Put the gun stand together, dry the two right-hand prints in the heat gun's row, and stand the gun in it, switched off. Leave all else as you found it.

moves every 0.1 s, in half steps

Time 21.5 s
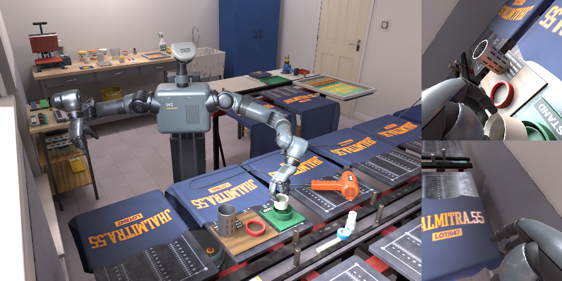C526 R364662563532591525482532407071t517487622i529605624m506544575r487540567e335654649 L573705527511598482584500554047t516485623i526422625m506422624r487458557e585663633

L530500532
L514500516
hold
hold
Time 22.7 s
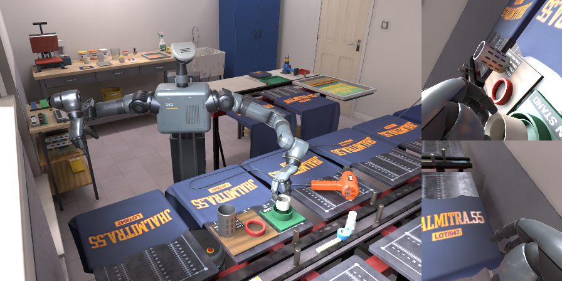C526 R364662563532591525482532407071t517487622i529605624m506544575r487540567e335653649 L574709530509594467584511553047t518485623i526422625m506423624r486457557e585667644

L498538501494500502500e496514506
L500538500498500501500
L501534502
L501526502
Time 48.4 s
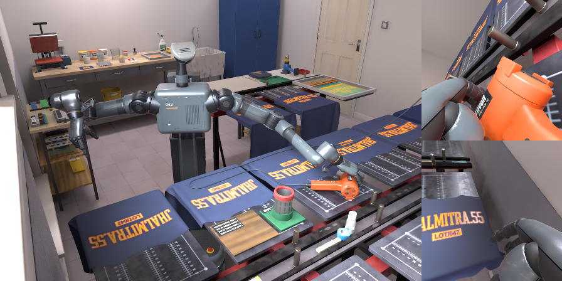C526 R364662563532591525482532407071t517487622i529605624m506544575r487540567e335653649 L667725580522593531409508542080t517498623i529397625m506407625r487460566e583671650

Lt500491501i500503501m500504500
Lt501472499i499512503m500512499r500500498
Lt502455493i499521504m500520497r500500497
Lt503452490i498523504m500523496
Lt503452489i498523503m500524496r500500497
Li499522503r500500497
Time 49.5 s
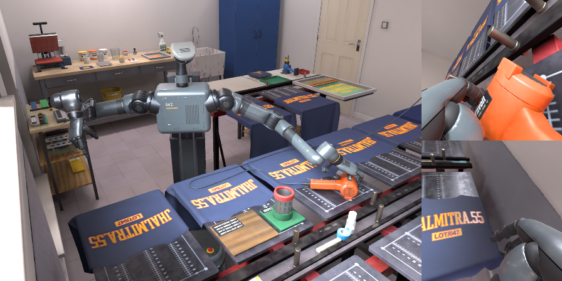C526 R364662563532591525482532407071t517487622i529605624m506544575r487540567e335653649 L667725580522593531409508542074t515496624i528401626m506409624r487460559e583671650

R529494498499496492500 L500490500
R551490499497494484500 L502476499
R572488500496492476500 L501456497i499519503r500499499
R587486501494488470500 L497434499500500500500e513470512
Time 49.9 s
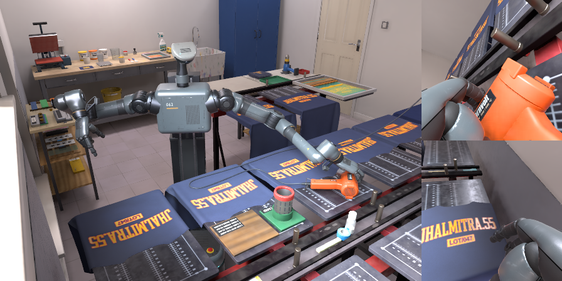C526 R375660563541588524489531406071t517487622i529605624m506544575r487540567e335656647 L667722580522592531409507542074t517496624i528402626m506409624r487458557e584669651

R597482500495486466500 L490420497497502503500e513464519
R602480501494486464500 L479412495492504507500e510468524
R604482500494488464500 L466412493488508513500e505474532
R606482499494488464500 L451418492481510519500e500484538
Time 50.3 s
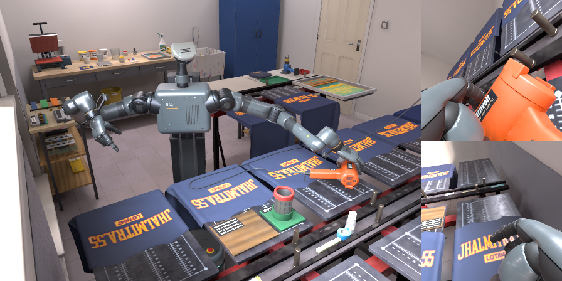C526 R397656563558577526506528404071t517487622i529605624m506544575r487540567e336660642 L663705579520595526411506545074t517496624i528402626m506410624r487458557e586663657

R604482500494486464500 L440424491478514522500e497494539
R604482500494486464500 L435428489474514524500
R604484500494486464500 L432426488473514526500
R606484499494488464500 L432428488473516526500
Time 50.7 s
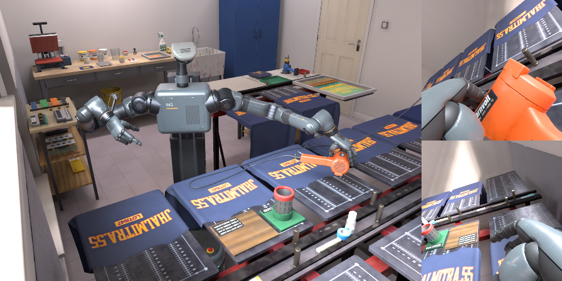C526 R420651563573561530522520405071t517487622i529605624m506544575r487540567e339666634 L650691576506600507415501553074t517496624i528402626m506410624r487458557e585664665

R608482499494488464500 L432428488475516526500
R606480501493488467500 L432430488475516526500
R606480501493490468500 L432430488473516526500
R605478504495492472500 L432432488473516526500e494516500
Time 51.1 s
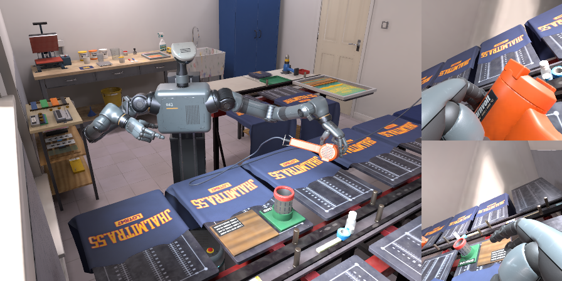C526 R444647563583544535535509407071t517487622i529605624m506544575r487540567e345674623 L635676573490599488423499563074t516496624i528402626m506410624r487458557e582668667

R604474508496494476500 L432432488475516526500e496512495
R605472510497496478500 L432430486474516528500t507451489i499518503r500499499e496514489
R604472513497498480500 L432428486474516528500
R606470512497500480500e552508431 L432428486474516528500
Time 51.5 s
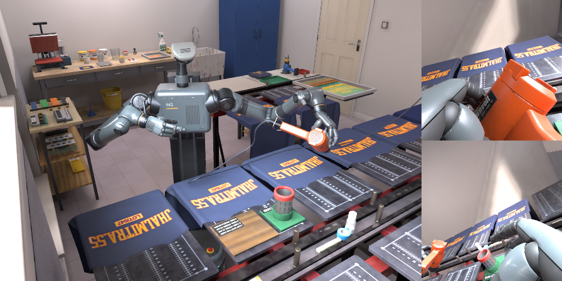C526 R464641565587533538539502408071t517487622i529605624m506544575r487540567e354677609 L622664570473593475430499571074t515496624i528402626m506410624r486457556e581671665

R603470511498500482500e560506428 L429428484476516527500
R603470511498498482500 L427428485476516529500
R606470512498498482500 L426426483474516530500t509451489
R606470512498498482500 L428426483474516528500
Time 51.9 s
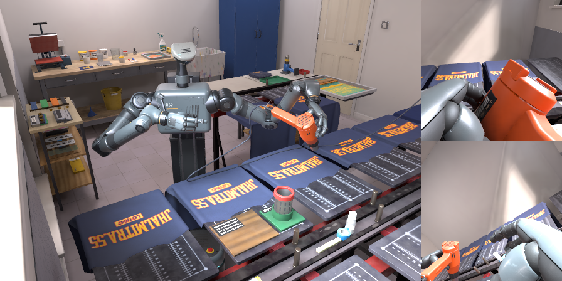C526 R490634567590520539541495409071t517487622i529605624m506544575r487540567e367677594 L604647566452579462440502580074t515496624i528402626m506410624r486457556e581675660

R606470512498500482500 L428428483476514527500
R603470511498500482500e594502453 L429430484476514529500
R603470511498498482500e601506461 L427428485476516529500
R604470513497498484500e603504468 L426428483476516527500
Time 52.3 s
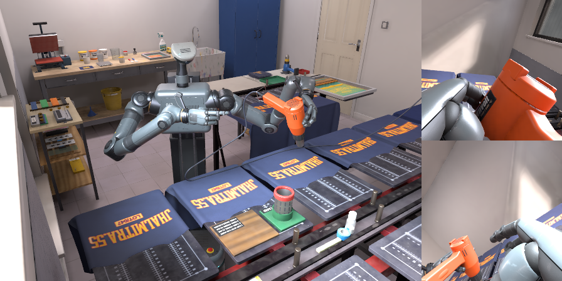C526 R509628570591510541542489410071t517487622i529605624m506544575r487540567e386677583 L590634563436563456447506585074t515496624i528402626m506410624r486457556e580678653

R602474513497500484500 L428430483477516525500
R596478515499500485500 L435436484479516524500t510451489i499517503m499522497
R587484519499500490500 L443446488482512521500
R572490519e566490494 L459460493489508517500
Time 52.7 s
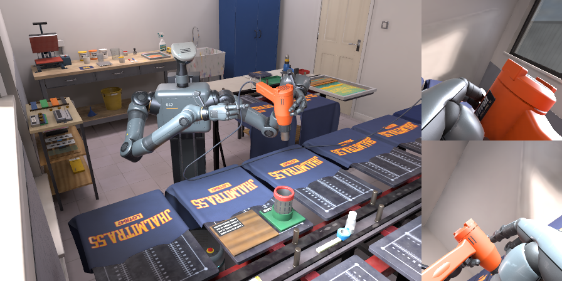C526 R533622573590501543542483411071t517487622i529605624m506544575r487540567e406677580 L574619559421541455456513589074t515496624i528402626m506409624r486457556e578680646

R556496521499502498500e545482491 L475474496493506511500t511450488
R537498515e526482491 L487486498
R522500509e515488495
Re508492497
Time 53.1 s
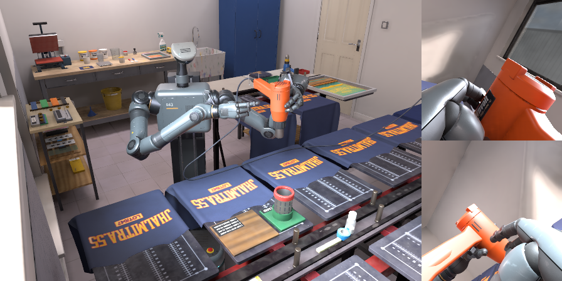C526 R542621577591500542541483411071t517487622i529605624m506544575r487540567e413673578 L570615558418536456458515590074t516496624i528402626m506409624r486457556e578680644

R501500502
L499496503503500503500
hold
hold
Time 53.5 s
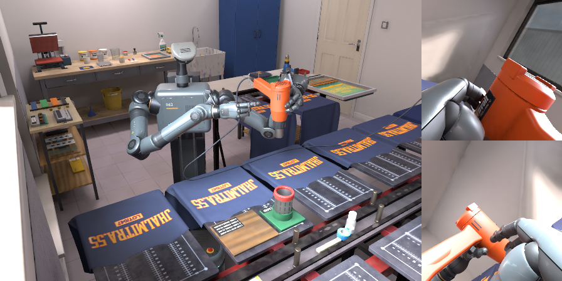C526 R543622577591500542541483411071t517487622i529605624m506544575r487540567e413673578 L570615558418536456458514590074t516496624i528402626m506409624r486457556e578680645

Lm499523497
hold
R496498501 L497496503
hold
R497498503
hold
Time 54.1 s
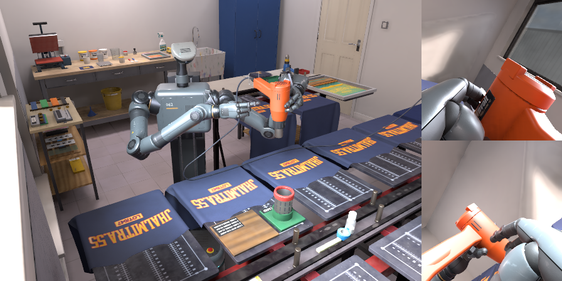C526 R542621577591500542541483411071t517487622i529605624m506544575r487540567e413673578 L570615558418536456458514590074t516496624i528402626m506409625r486457556e578680645

hold
R498498501
R505500502
R518502509499500498500
R532506514498500494500
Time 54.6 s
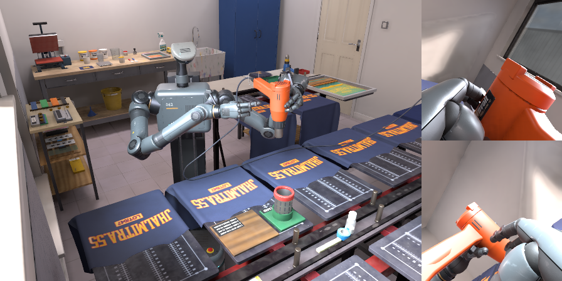C526 R543622577591500542541483411071t517487622i529605624m506544575r487540567e415673578 L570615558418536456458514590074t516496624i528402626m506409625r486457556e578680645

R543508519498500494500
R544506518499500496500
R538500517499500496500
R528494514
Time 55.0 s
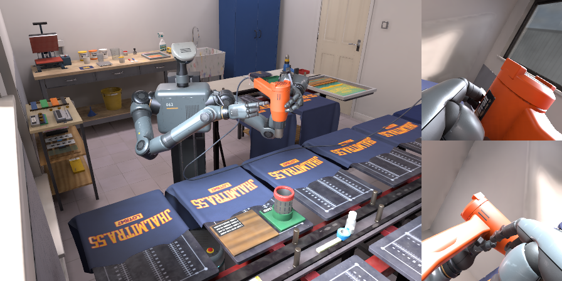C526 R553623581591497542541480411071t517487622i529605624m506544575r487540567e423675580 L570615558418536456458514590074t516496624i528402626m506409625r486457556e578680645

R518488511
R510482509 Lt511451489i499516503m499523497
R503478508e508484493 Lm499523497
R497480510e501482489 Lm499522497
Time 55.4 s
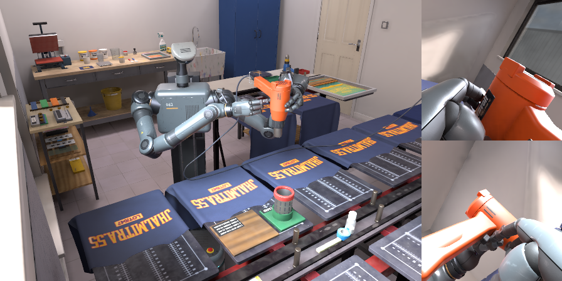C526 R556620582591497542540480411071t517487622i529605623m506544575r487540567e427673581 L570615558417535456458514590074t519496624i528401626m506410625r486457556e578680645

R493486515e495488491 Lt506450489m499521497
R488490521 Lm499520497
R489492523497498499500
R489492523 Lt503450489m499520497
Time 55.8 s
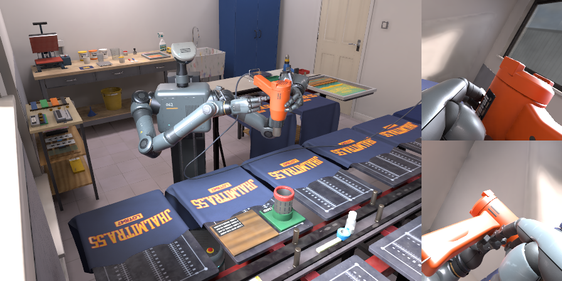C526 R555618585591497542541481411071t517487622i529605623m506544575r487540567e427672580 L570615558417535456458513590074t521497624i528401626m506411625r486457556e578680645

R489494523 Lm499521497
R490494520
R491494518i499494502
R493500511i499490503 Lt503450489i499515503m499519497
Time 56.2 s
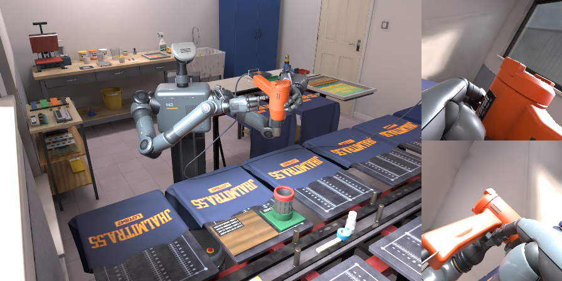C526 R554619588591497542541482411074t517487622i530611621m506544575r487540567e426674581 L570615559417535456458513590074t521498624i528402626m506412625r486457556e578680645

R497512503i499487504
R492520496i498485505
R480522486i499487504 Lt504449488i500514502m499521496
R464518476i499492502
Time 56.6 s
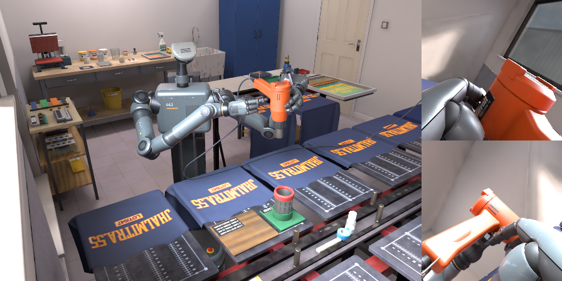C526 R552622587591497542541480411067t517487622i528597626m506544575r487540567e423675581 L571616558418536456458513590073t514496624i528403626m506409625r486457556e578680645

R452510470i500505499 Lt510451489i500514502m499524496
R450504471i501510498
R456502477i501510498
R471502485
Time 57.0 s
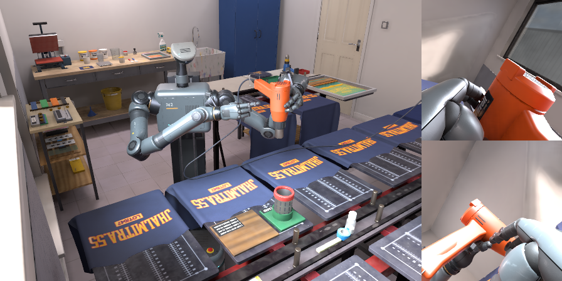C526 R543624581591497542541480411069t517487622i529603625m506544575r487540567e412674578 L570615558418536456458514590073t514495624i528403626m506408625r486457556e578680645

R487502494 Lt511451489i500514502m499525496
hold
Li500513502m499525496
Lt511451488i499513502m499525496
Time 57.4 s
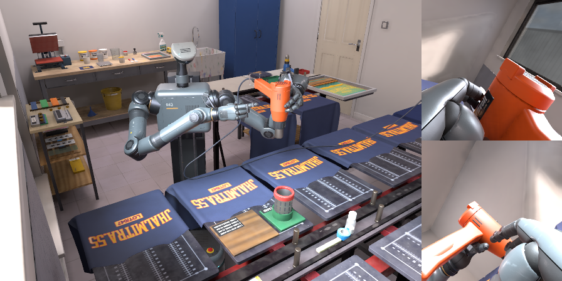C526 R541624580591497542541480411071t517487622i529605624m506544575r487540567e410674578 L570615558418535456458514590073t515495624i528403626m506408625r486457556e578680645

Li499514502m499525496
R492494496501500504500 L495500504503504501500i499514502m499525496
R484486484504502511500 L486506509503508501500i499514502m499525496
R463486479507502519500 L476516517503516503500i499514502m499525496
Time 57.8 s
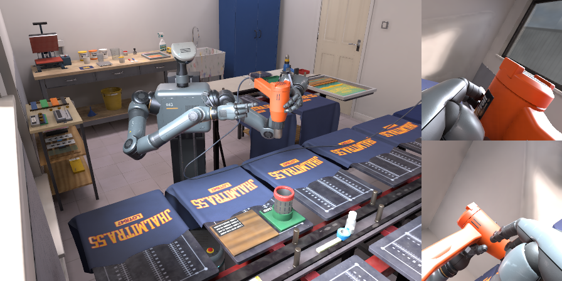C526 R540624579591499542541481411071t517487622i529605624m506544575r487540567e409671576 L570616559417535457460514590073t517495624i528403626m506408625r486457556e578681645

R431498484507502525500 L464528523505526502500i499514502m499525496
R403510489507502527500 L455536528505532502500i499514502m499525496
R391516491508500529500 L448540533506536504500i499514502m499525496
R391518491508500529500 L444542534504538505500i499514502m499525496
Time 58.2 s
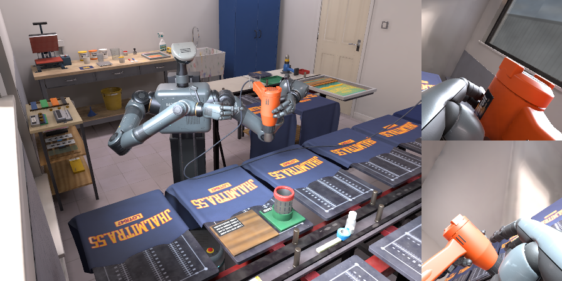C526 R522625575590515541542496409071t517487622i529605624m506544575r487540567e391663575 L560624565409534478481511597072t517495624i528403626m506408625r486457556e574686645

R393518491509500531500e406474522 L446544534504538505500i499514502m499525496
R395518490509500531500e415482529 L448544533505538502500i500514502m499525496
R393518491507500532500 L446544534505538502500i500514502m499525496
R393520491506502530500 L444544534506538504500i500514502m499525496
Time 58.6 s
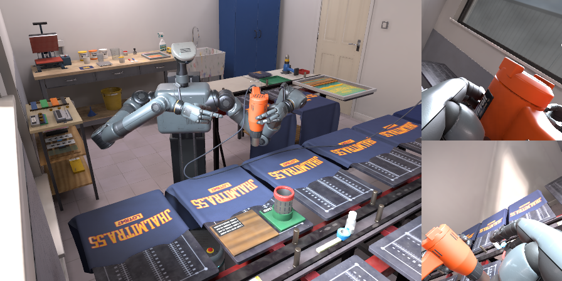C526 R499630572585532541540511409071t517487622i529605624m506544575r487540567e372658581 L549634573405532504508510599072t517495624i528403626m506408625r486457556e568692646

R393520491508502529500 L444544534506538504500i500513502m499525496
R393518491509500531500 L444542534505538502500i500513502m499525496
R393518491509500531500 L445544532505540502500i500514502m499525496e487514511
R394520488509500531500 L445544532505538502500t508452489i500514503m499526497e498502526
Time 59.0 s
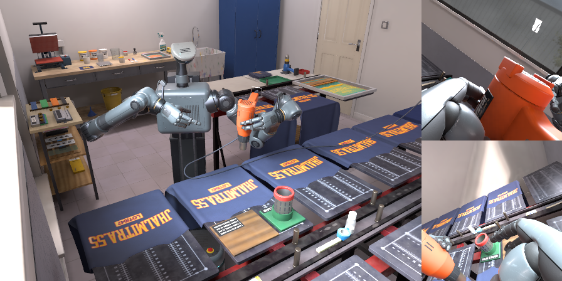C526 R479634570578546542535523409071t517487622i529605624m506544575r487540567e357653591 L538643581409530528531508595072t518495624i528403626m506408625r486457556e563697648

R394520488509500531500 L447542531505536502500i500514503m499526497e502498529
R392520489506502530500 L451538530505532502500i500515503m498525497
R393520491505504526500 L460530525504526501500i500516503m498525496
R413518494503504520500 L474520515504518499500t509452489i500516503m498525496
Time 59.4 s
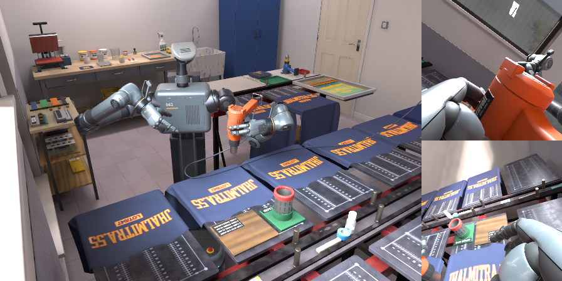C526 R453639568567560543526535410071t517487622i529605624m506544575r487540567e346649603 L527653588419526552555507583074t517495624i528400625m506408625r486457556e562698652

R453510497 L488508508502510499500i500516503m498525496
R487504498499500504500 Li500516503m498524496
Li500516503m498524496
Li500516503m498524496
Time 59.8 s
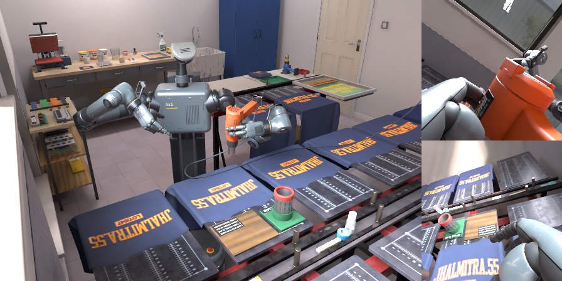C526 R447641567564563543524537410071t517487622i529605624m506544575r487540567e344648607 L526654589421526556559508580074t517495624i528400625m506409625r486457556e561698652

L500496500503500497500i500516503m498524496
R494500500 L496498501i500516503m498524496
R460508499498504507500 L487508500499502498500i500516503m498524496
R418516497499508515500 L478518499498506501500i500516503m498524497e499502511
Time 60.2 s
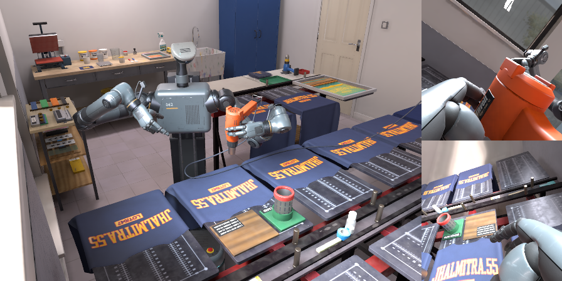C526 R444641567563565542522537410071t517487622i529605624m506544575r487540567e342648609 L525655589421527556559507580075t517495624i528400625m506409625r486457556e561699652

R396520498498510518500 L468522498501508502500i500516503m498524497e510492516
R389522498498508518500 L463522498502508499500i500516503m498524497e508494512
R391522498496508520500 L462522494502506499500i500516503m498524496e498502505
R392524495497510522500 L461524492i500516503m498524496e489508504
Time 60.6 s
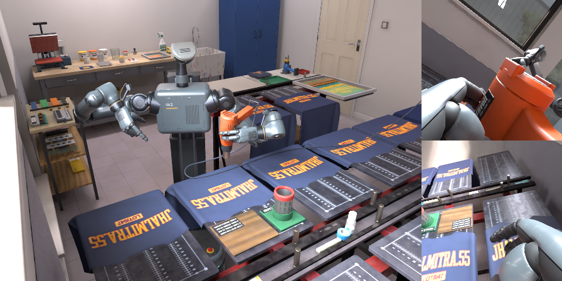C526 R422646566557573536511537408071t517487622i529605624m506544575r487540567e336648625 L518660589424526560564509577075t517496624i528400625m506409625r486457556e561698654

R392524495499510522500 L463526490i500516503m498524496e489510504
R393522497498508520500 L462526488i500516503m498524496e490510501
R391522498496508520500 L461524484i500516503m498524496
R391522496496510520500 L460524482i500516503m498524496
